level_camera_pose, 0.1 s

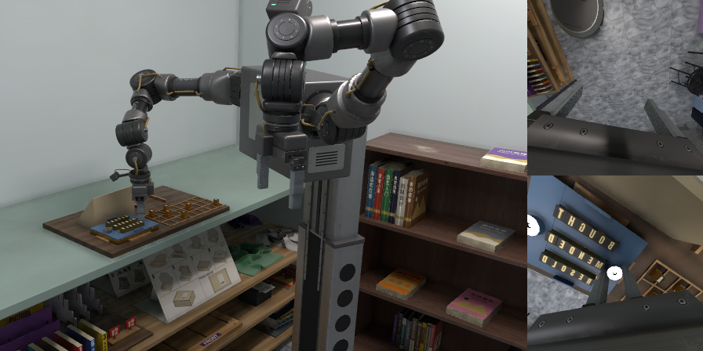R -386 706 1760, 0 100 0, -15 0 99, 25. L 40 342 994, 0 100 0, 47 0 -88, 110. Base. Camera 762, 1 30 95, 100 -4 0
R403677690500600500485500599025 L510586499500600500547500412110 B500500500

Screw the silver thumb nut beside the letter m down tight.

R403677690500600500453500588040 L510585499500600500547500412110
